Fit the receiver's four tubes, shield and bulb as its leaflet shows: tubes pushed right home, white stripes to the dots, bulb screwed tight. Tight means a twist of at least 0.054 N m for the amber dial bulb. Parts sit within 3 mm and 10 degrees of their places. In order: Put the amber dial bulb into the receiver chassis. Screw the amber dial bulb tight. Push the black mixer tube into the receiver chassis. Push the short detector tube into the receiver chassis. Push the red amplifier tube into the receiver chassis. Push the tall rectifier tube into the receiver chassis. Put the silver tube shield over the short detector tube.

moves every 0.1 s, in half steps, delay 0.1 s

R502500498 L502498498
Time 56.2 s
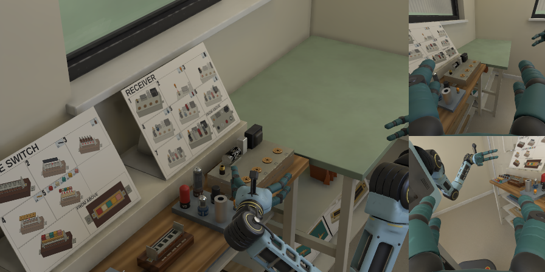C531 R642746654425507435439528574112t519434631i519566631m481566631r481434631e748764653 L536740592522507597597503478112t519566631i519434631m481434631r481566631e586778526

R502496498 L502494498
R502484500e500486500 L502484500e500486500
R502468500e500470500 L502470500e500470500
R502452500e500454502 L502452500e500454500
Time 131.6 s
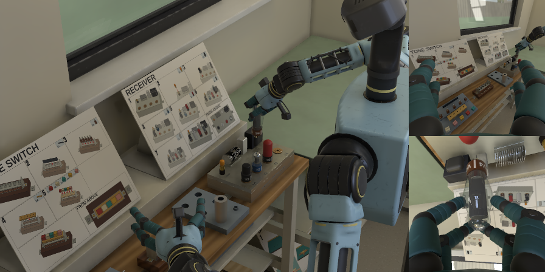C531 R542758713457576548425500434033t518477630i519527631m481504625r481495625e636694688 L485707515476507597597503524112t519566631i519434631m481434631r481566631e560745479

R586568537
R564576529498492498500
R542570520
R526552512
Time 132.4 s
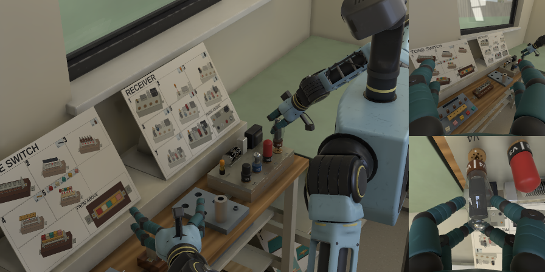C531 R557774720454577544431500428033t518477630i519527631m481504625r481495625e642686686 L485707515476507597597503524112t519566631i519434631m481434631r481566631e560745479

hold
Ri499453472
R504502500498500504500
R506506500496498506500
R506508500
R506510500
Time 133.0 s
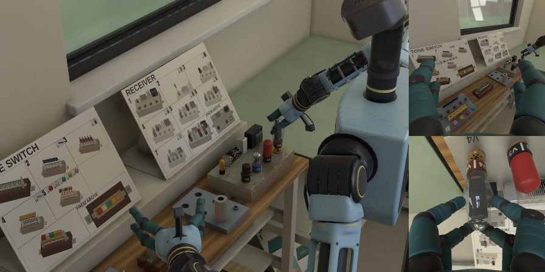C531 R557775720453577544431498428033t518477630i519527631m481504625r481495625e642686686 L485707515476507597597503524112t519566631i519434631m481434631r481566631e560745479

R504512500i499453472
R502514498i499453472
R502514498t501530487i499453473
R502514498i499453472
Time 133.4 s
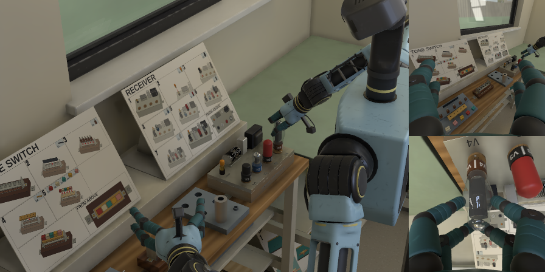C531 R557777720452577543431497428033t518477630i519527631m481504625r481495625e642686686 L485707515476507597597503524112t519566631i519434631m481434631r481566631e560745479

R502514500i499453472
R502514500i499453472
R502514498i499453473
R502518498i499453473
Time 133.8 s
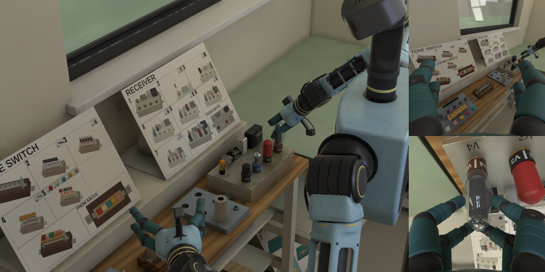C531 R557779720452576543431497427033t519477630i519527631m481504625r481495625e642688686 L485707515476507597597503524112t519566631i519434631m481434631r481566631e560745479

R502522500i499453473
R502526500i499453473
R502528502t500531485
R500502504
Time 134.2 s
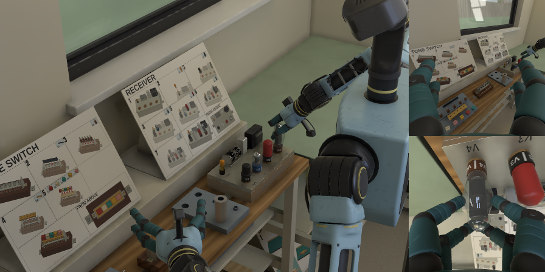C531 R557779720452576543431497428034t518477630i519527631m481504625r481495625e641689686 L485707514476507597597503524112t519566631i519434631m481434631r481566631e560745479

R502502502
hold
hold
hold
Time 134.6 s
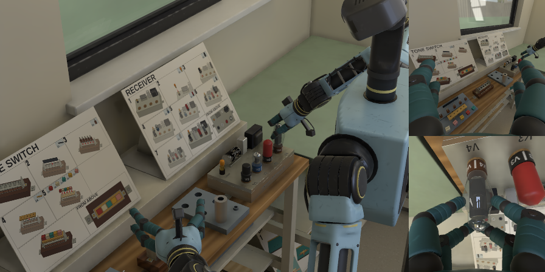C531 R557779720452577542431497428033t518477630i519527631m481504625r481495625e642688686 L485707515476507597597502524112t519566631i519434631m481434631r481566631e560745479

hold
R502500500
R502496500
hold
R502496500500500500500
hold
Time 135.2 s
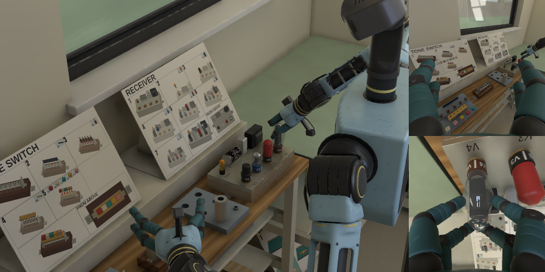C531 R557779720452577542431497428033t518477630i519527631m481504625r481495625e642688686 L485707515476507597597502524112t519566631i519434631m481434631r481566631e559745479

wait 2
R502500500t500516495i500473491m500487493r500513493
Rt499500500i500500499m500499500r500501500
R502502500t500498500i500502500m500502500r500498500
Rt500496500i500503500m500504500r500496500
R502502498t500489500i500509499m500517502r500483502
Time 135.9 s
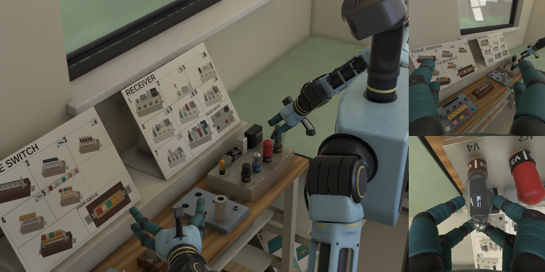C531 R557779720452577543431497428037t518476630i519530631m481506626r481493626e642688686 L485707515476507597597503524112t519566631i519434631m481434631r481566631e560745479

R502500498t500485500i500511499m500523504r500478504
R508488492t500492501i500509500m500522504r500479504
R514474486t500498501i500500501m500515503r500485503
R524456476i500496501m500509502
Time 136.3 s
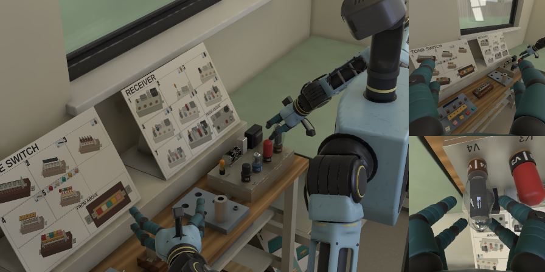C531 R557779720452577542431497428059t518463630i519539631m481525629r481475629e642688686 L485707515476507597597503524112t519566631i519434631m481434631r481566631e560745479

R528446462500498500500i500495500m500505501r500495501
R509448438500492500500
R481456414500486500500t500503500i500495500m500499500r500501500
R455468396502482502500t500508499i500489498m500488498r500512498
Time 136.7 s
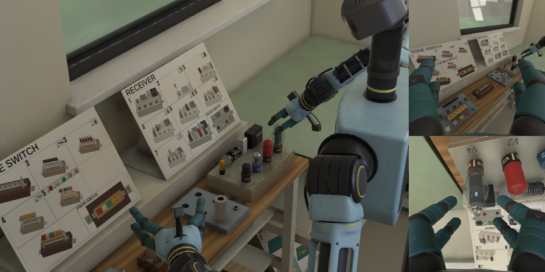C531 R561771715452577542432497427054t518465631i519535631m481534631r481466631e645679684 L485707515476507597597503524112t519566631i519434631m481434631r481566631e560745479

R443478385502480502500t500503500i500497500m500498500r500502500
R437486383502478502500t500511498i500483497m500483497r500517497
R435488381502476502500t500498501i500503501m500504501r500496501
R435492381502476502500
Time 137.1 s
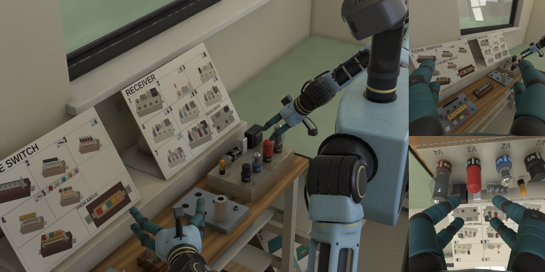C531 R552767697447576538440498420040t518471631i519528631m481527630r481473630e644682685 L485707515476507597597503524112t519566631i519434631m481434631r481566631e560745479

R435494379502476502500t500494501m500509501
R435498379502478502500
R435500381502478502500i500502500
R437508381502478502500
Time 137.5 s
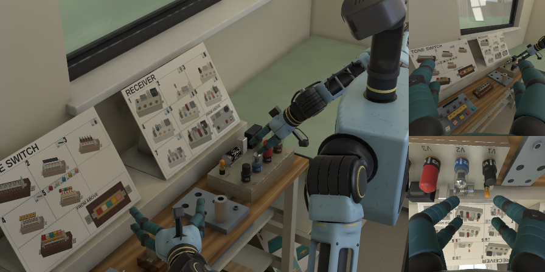C531 R541766677442575531451498413046t518468631i519531631m481531631r481469631e638695687 L485707515476507597597503524112t519566631i519434631m481434631r481566631e560745479

R437514383502476502500
R437524383502476504500e426604477
R439532385502478504500e424598469
R445540391502480502500
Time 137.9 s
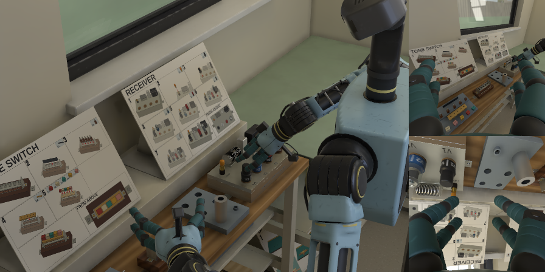C531 R530768658438574525462499407048t518468631i519532631m481532631r481469631e628713685 L485707515476507597597502524112t519566631i519434631m481434631r481566631e560745479

R451542403502482502500
R461540422502484502500
R473534442502488502500
R484522466
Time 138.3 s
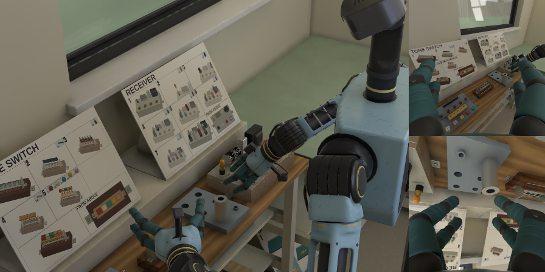C531 R521775642435573519472500404048t518468631i519532631m481532631r481469631e617726679 L485707515476507597597502524112t519566631i519434631m481434631r481566631e560745479

hold
hold
hold
hold
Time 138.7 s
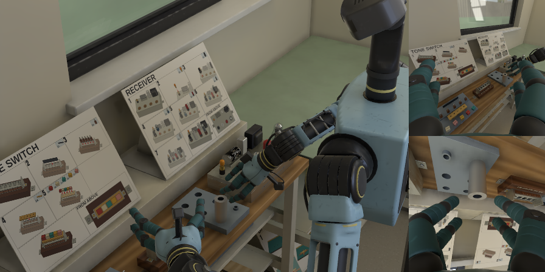C531 R519778637434573517475501403048t518468631i519532631m481532631r481469631e614729677 L485707515476507597597502524112t519566631i519434631m481434631r481566631e560745479

R494510502
R484520504
R474532508
R468540510
R466540508
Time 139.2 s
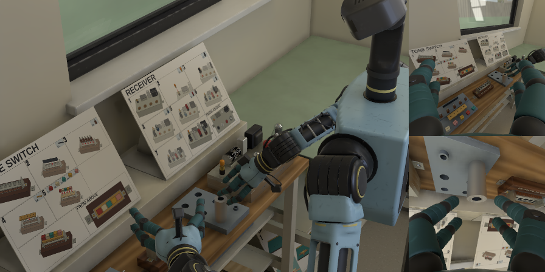C531 R517781638434573517475501403048t518468631i519532631m481532631r481469631e612731676 L485707515476507597597502524112t519566631i519434631m481434631r481566631e560745479

R470536508
R476528506
R482522506t500506500i500494500m500494500r500506500
R488514504t500512500i500488500m500488500r500512500
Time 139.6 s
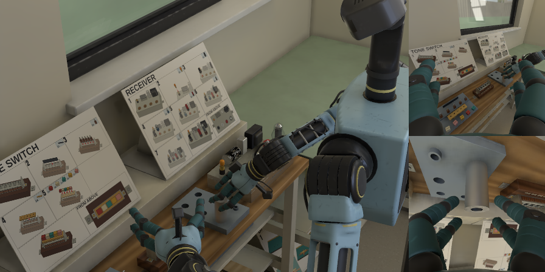C531 R511787639434573517475501403048t518468631i519532631m481532631r481469631e609733673 L485707515476507597597502524112t519566631i519434631m481434631r481566631e560745479

R494510504t500513500i500488500m500488500r500512500
Rt500513500i500487500m500488500r500513500
R500502500t500502499i500497499m500494500r500506500
R500502500t500508496i500485495m500491496r500509496
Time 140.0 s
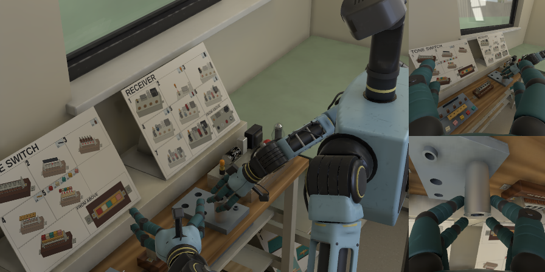C531 R509789640434573517475501403032t518477632i519525632m481520631r481480631e608734672 L485707515476507597597502524112t519566631i519434631m481434631r481566631e560745479

Rt500515493i500474489m500483492r500517491
Rt500521491i500468485m500477488r500523487
Ri500469486m500483491r500518490
R504488500m500489495r500511495
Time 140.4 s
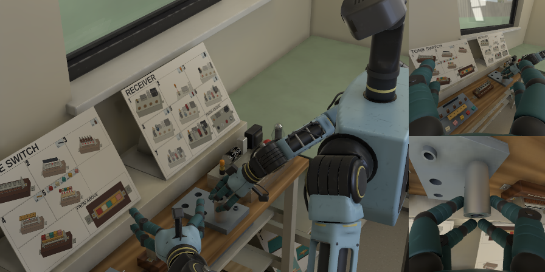C531 R509789640434573517475501403030t518478631i519523631m481506626r481495625e608734672 L485707515476507597597502524112t519566631i519434631m481434631r481566631e560745479

R504468502t501520493m500490495r500510495
R504438506
R508412514500504500500
R516396528500510500500
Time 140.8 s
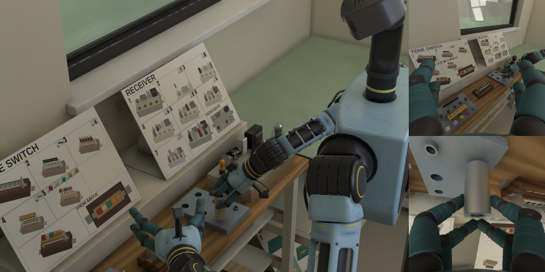C531 R509785640434573517475501403029t519478630i519524631m481506626r481495626e608733673 L485707515476507597597502524112t519566631i519434631m481434631r481566631e560745479

R528394548500516500500
R541406570500524500500
R553424593500532500500
R561448609500536500500e558438539
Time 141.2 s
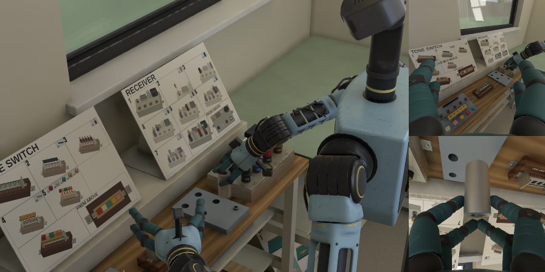C531 R513769647435573522468500405029t519478630i519524631m481506626r481495626e611726679 L485707515476507597597502524112t519566631i519434631m481434631r481566631e560745479

R567470621500540500500e564434535
R571486625500542500500
R573494627500544500500
R571498625500544500500
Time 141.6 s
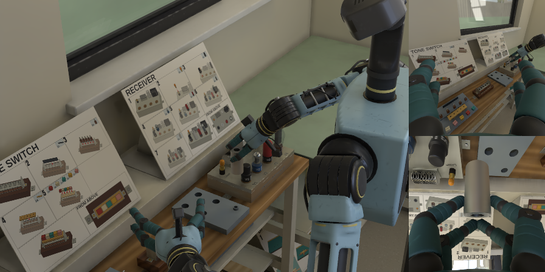C531 R523762665441573535449500414029t519478630i519524631m481506626r481495626e621716685 L485707515476507597597502524112t519566631i519434631m481434631r481566631e560745479

R569498619502542500500
R559500605502536500500
R547504582502528500500
R533506556500520500500
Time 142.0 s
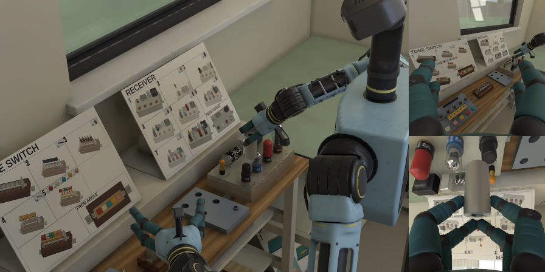C531 R534762685451573547431500428029t519478630i519524631m481506626r481495626e631706687 L485707515476507597597503524112t519566631i519434631m481434631r481566631e560745479

R520504530
hold
hold
hold
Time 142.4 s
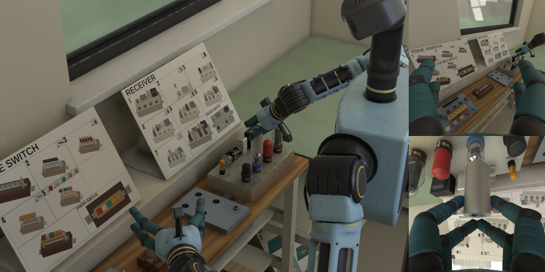C531 R538763693455573551425500434029t519478630i519524631m481506626r481495626e633702687 L485707515476507597597502524112t519566631i519434631m481434631r481566631e559745479

hold
R504506496504500500500t499519493i501469486
R506514496506500502500i501469486
R506526496i501469486
R504536498i501469486
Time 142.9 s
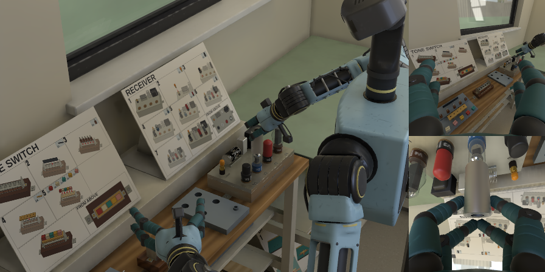C531 R538764692455572552425501434029t518478630i519524631m481506626r481495626e633703687 L485707515476507597597503524112t519566631i519434631m481434631r481566631e560745479

R502542498i501469485
R502542498i501469485
R502538498i501469485
R504528498i501469486
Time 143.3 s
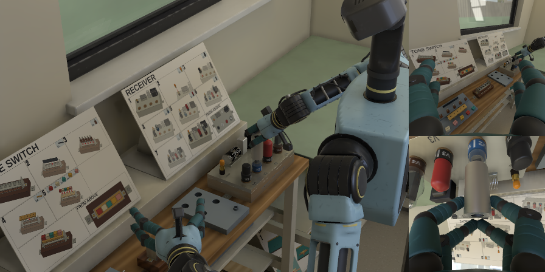C531 R539770692455572553424501434029t518478630i519524631m481506626r481495626e632706686 L485707515476507597597502524112t519566631i519434631m481434631r481566631e560745479

Ri501469486
R502506500i501469486
R502502500i501469486
Ri501469486
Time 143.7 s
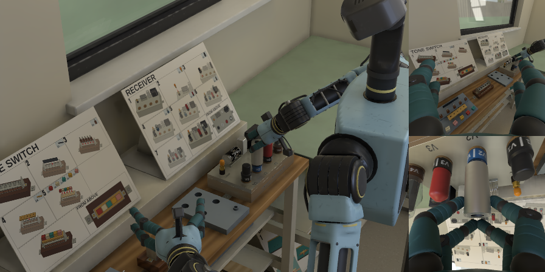C531 R539774692455571553425501434029t518478630i519524631m481506626r481495626e632708686 L485707515476507597597503524112t519566631i519434631m481434631r481566631e560745479

Ri501469486
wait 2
R502502500498500500500
R502506498496500502500
R502510498
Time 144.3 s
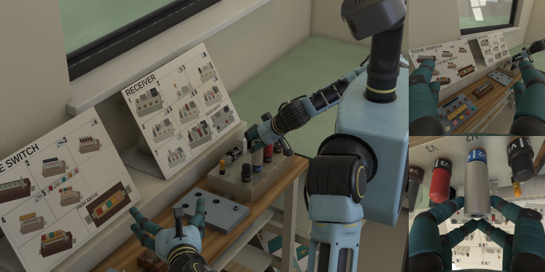C531 R539775692455572553425500434029t518478630i519524631m481506626r481495626e632708686 L485707515476507597597503524112t519566631i519434631m481434631r481566631e560745479

R502512498
R502514500
R502514500
R502514500
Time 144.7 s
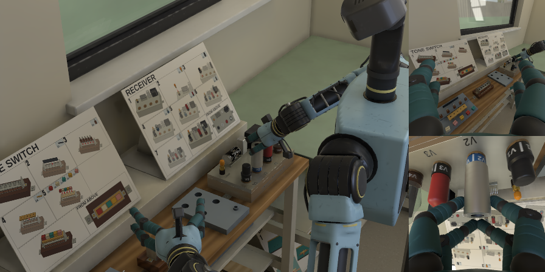C531 R539777692454572552425499434029t518478630i519524631m481506626r481495626e632709686 L485707515476507597597503524112t519566631i519434631m481434631r481566631e560745479

R502512498
R502512498
R502512498
R502514500
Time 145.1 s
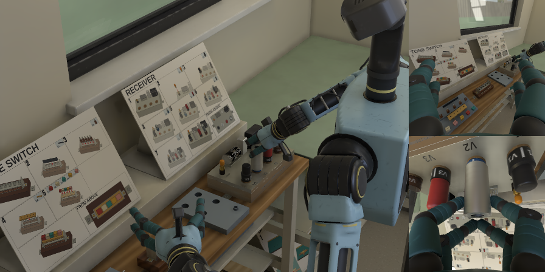C531 R539779692454572552424499434029t518478630i519524631m481506626r481495626e631710685 L485707515476507597597503524112t519566631i519434631m481434631r481566631e560745479

R502514500
R502514500
R502512500
hold
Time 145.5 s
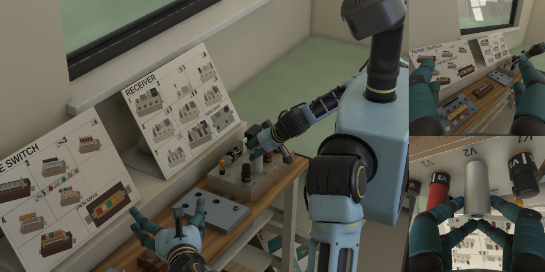C531 R539782692454572552425499434029t518478630i519524631m481506626r481495626e631711685 L485707515476507597597503524112t519566631i519434631m481434631r481566631e560745479

R502502498
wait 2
Rt500510497i500483494m500495497r500505497
Rt501500500i500501500m500499500r500499500
Rt500498500i500502500m500502500r500498500
Rt500496500i500504500m500504500r500496500
Rt500494500i500505500m500513502r500488502
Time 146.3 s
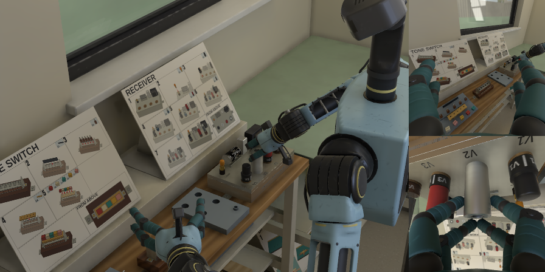C531 R539782692454572552425499434034t518476631i519526631m481508626r481493626e631712685 L485707515476507597597503524112t519566631i519434631m481434631r481566631e560745479

Rt500494500i500505500m500515504r500484504
Rt501498500i500501500m500515504r500485504
Rt501501500i500499500m500510503r500489503
R504494496t500495501i500505500m500514502r500486502
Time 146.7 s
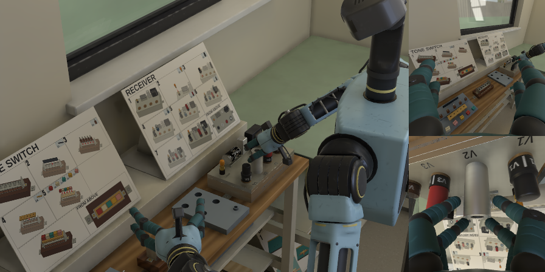C531 R539782692454572552425499434043t518470631i519530631m481522630r481478629e631712685 L485707515476507597597503524112t519566631i519434631m481434631r481566631e560745479

R510486490t500494500m500511501
R518472480
R528458470t500498500r500496500
R536446470r500498500
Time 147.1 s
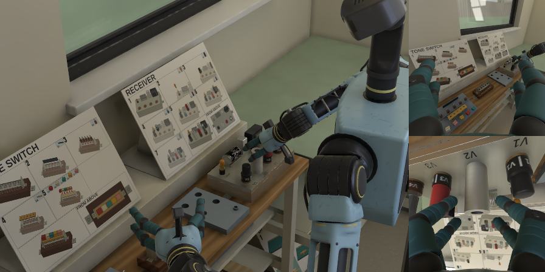C531 R540780690454572552425499434052t519465631i519534631m481533631r481467631e632710685 L485707515476507597597502524112t519566631i519434631m481434631r481566631e560745479

R542438478
R544434496
R544436520
R540444534
